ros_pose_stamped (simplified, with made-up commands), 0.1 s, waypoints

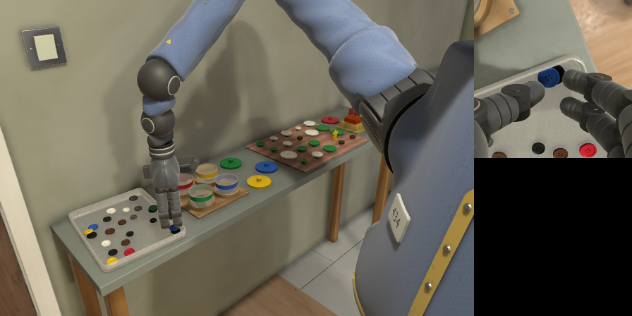R 539 -447 50, 0 0 -100, -17 98 0, 16, tips 0 -20 176, 15 19 178, -15 18 178. Base. Camera 387 376 612, -2 -90 -44, -100 4 -3
pose: {position: {x: 0.5392, y: -0.4470, z: 0.0505}, orientation: {x: 0.087, y: -0.996, z: 0.001, w: 0.000}}
gripper: {position: 0.0159}
thumb: {thumb_x: 0.0000, thumb_y: -0.0198, thumb_z: 0.1763}
index: {index_x: 0.0152, index_y: 0.0187, index_z: 0.1781}
middle: {middle_x: -0.0152, middle_y: 0.0184, middle_z: 0.1779}
base: {forward: 0.0000, left: 0.0000, turn_left: 0.000}

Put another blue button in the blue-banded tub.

pose: {position: {x: 0.5386, y: -0.4480, z: 0.0450}, orientation: {x: 0.083, y: -0.997, z: 0.000, w: -0.001}}
gripper: {position: 0.0169}
index: {index_x: 0.0152, index_y: 0.0179, index_z: 0.1784}
middle: {middle_x: -0.0152, middle_y: 0.0180, middle_z: 0.1781}
